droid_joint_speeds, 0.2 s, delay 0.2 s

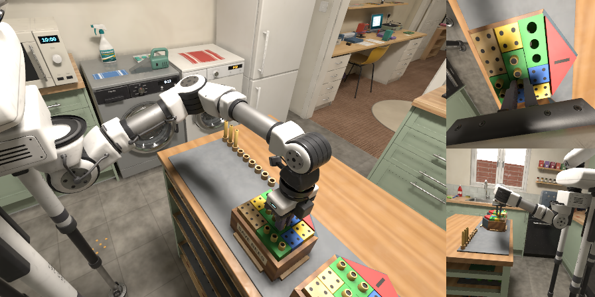R joints -5 107 86 93 73 92 2, 628 -364 120, 0 -1 -100, 100 -1 0, 14. Torso joints 607. Base. Camera 316 -536 606, 45 63 -63, 83 -55 4

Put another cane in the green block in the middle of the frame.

[0.00, 0.00, 0.00, 0.00, 0.00, 0.00, 0.00, 0.76, 0.000, 0.000, 0.000, 0.00]
